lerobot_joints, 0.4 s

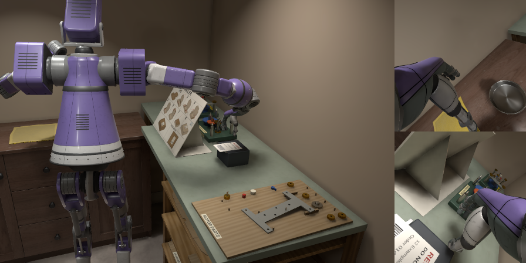R joints 101 126 -112 75 138 -65 -95, 95 -637 113, 1 -1 -100, 91 42 1, 58, tips 15 10 124, 24 83 125, 6 83 125, -10 40 66. L joints 68 43 -41 116 44 -98 48, 496 175 245, 0 0 -100, -100 0 0, 96, tips 15 12 123, 21 -106 124, 4 -106 125, -13 -107 122. Torso joints 514. Base. Camera -1315 -239 725, 91 -15 -39, -15 -99 4
{"right_j1.pos": 101.4, "right_j2.pos": 125.7, "right_j3.pos": -111.9, "right_j4.pos": 74.7, "right_j5.pos": 138.5, "right_j6.pos": -64.5, "right_j7.pos": -95.0, "right_grip.pos": 61, "right_thumb_x.pos": 15.1, "right_thumb_y.pos": 9.9, "right_thumb_z.pos": 124.4, "right_index_x.pos": 24.2, "right_index_y.pos": 83.0, "right_index_z.pos": 125.3, "right_middle_x.pos": 6.2, "right_middle_y.pos": 83.3, "right_middle_z.pos": 125.4, "right_ring_x.pos": -10.0, "right_ring_y.pos": 40.1, "right_ring_z.pos": 65.5, "left_j1.pos": 68.5, "left_j2.pos": 42.6, "left_j3.pos": -40.8, "left_j4.pos": 116.5, "left_j5.pos": 44.3, "left_j6.pos": -98.5, "left_j7.pos": 47.8, "left_grip.pos": 100, "left_thumb_x.pos": 15.0, "left_thumb_y.pos": 12.0, "left_thumb_z.pos": 123.1, "left_index_x.pos": 21.1, "left_index_y.pos": -105.7, "left_index_z.pos": 124.2, "left_middle_x.pos": 4.0, "left_middle_y.pos": -106.2, "left_middle_z.pos": 125.3, "left_ring_x.pos": -12.5, "left_ring_y.pos": -106.9, "left_ring_z.pos": 121.5, "t1.pos": 514.3, "forward.pos": 0.0, "left.pos": 0.0, "turn_left.pos": 0.0}

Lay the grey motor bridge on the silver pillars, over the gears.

{"right_j1.pos": 101.6, "right_j2.pos": 126.0, "right_j3.pos": -112.0, "right_j4.pos": 74.3, "right_j5.pos": 138.6, "right_j6.pos": -64.9, "right_j7.pos": -95.5, "right_grip.pos": 60, "right_thumb_x.pos": 15.0, "right_thumb_y.pos": 9.4, "right_thumb_z.pos": 124.4, "right_index_x.pos": 24.2, "right_index_y.pos": 83.4, "right_index_z.pos": 125.3, "right_middle_x.pos": 6.1, "right_middle_y.pos": 83.0, "right_middle_z.pos": 125.4, "right_ring_x.pos": -10.0, "right_ring_y.pos": 40.0, "right_ring_z.pos": 65.3, "left_j1.pos": 68.4, "left_j2.pos": 42.8, "left_j3.pos": -40.7, "left_j4.pos": 117.6, "left_j5.pos": 44.3, "left_j6.pos": -99.0, "left_j7.pos": 48.3, "left_grip.pos": 100, "left_thumb_x.pos": 15.0, "left_thumb_y.pos": 12.0, "left_thumb_z.pos": 123.1, "left_index_x.pos": 21.1, "left_index_y.pos": -105.7, "left_index_z.pos": 124.2, "left_middle_x.pos": 4.0, "left_middle_y.pos": -106.2, "left_middle_z.pos": 125.3, "left_ring_x.pos": -12.6, "left_ring_y.pos": -106.9, "left_ring_z.pos": 121.5, "t1.pos": 514.3, "forward.pos": -21.7, "left.pos": -6.2, "turn_left.pos": -0.6}
